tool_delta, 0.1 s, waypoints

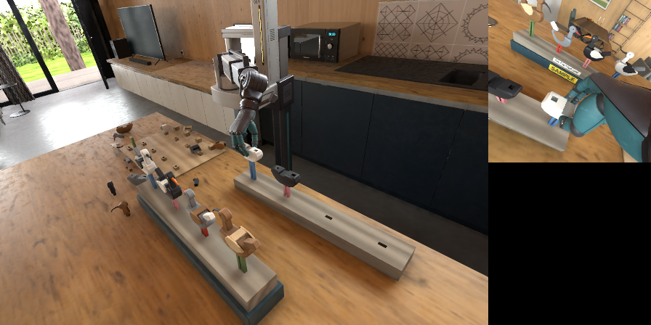R -36 461 783, 16 97 -18, -75 0 -66, 26, tips 15 26 122, 24 67 123, 6 67 123, -8 29 64, -17 31 56. Base. Camera 1541, -6 54 84, 99 11 0

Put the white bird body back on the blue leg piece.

R499500504500501500485t501511497i498494500m499493498r500500499l501500501 B500499500
